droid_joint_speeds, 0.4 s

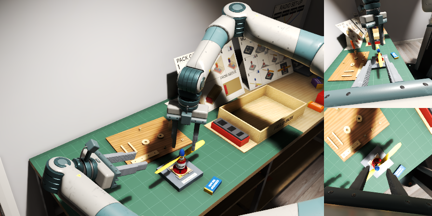R joints 99 30 -111 113 -90 72 164, 540 -120 144, 0 -1 -100, -99 -13 0, 56. L joints 57 16 -38 52 -71 105 -87, 646 49 183, -47 -80 -37, -86 51 0, 45. Torso joints 749. Base. Camera 392 681 835, 23 -80 -56, -95 -31 5

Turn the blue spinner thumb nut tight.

[0.19, -0.04, 0.01, 0.29, 0.01, 0.18, -0.32, 0.56, 0.00, 0.00, 0.00, 0.00, 0.00, 0.00, 0.00, 0.65, 0.000, 0.000, 0.000, 0.000]
